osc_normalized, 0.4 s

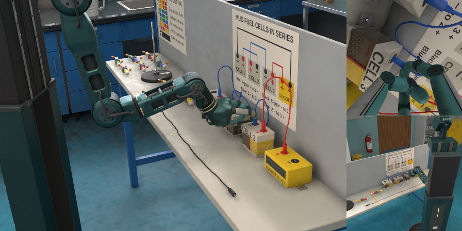R 536 219 108, 82 47 -33, 29 15 94, 13, tips 0 28 104, 7 4 150, -7 4 149. Base. Camera 603 -1206 743, -20 89 -40, 98 19 -7

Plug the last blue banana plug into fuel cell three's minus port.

[0.000, 0.000, 0.000, 0.000, 0.000, 0.000, 0.67, 0.000, 0.000, -0.006, 0.124, 0.077, 0.042, -0.120, 0.069, 0.037, 0.000, 0.000, 0.000]
